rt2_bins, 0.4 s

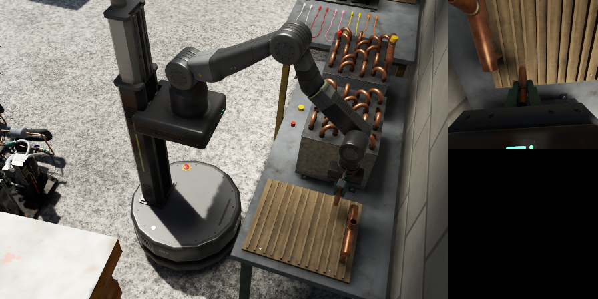R 680 -163 90, 0 0 -100, -100 1 0, 16. Base. Camera 601 -1128 1254, -23 64 -73, 94 33 0

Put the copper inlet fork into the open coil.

0 120 145 200 128 128 128 255 128 128 128
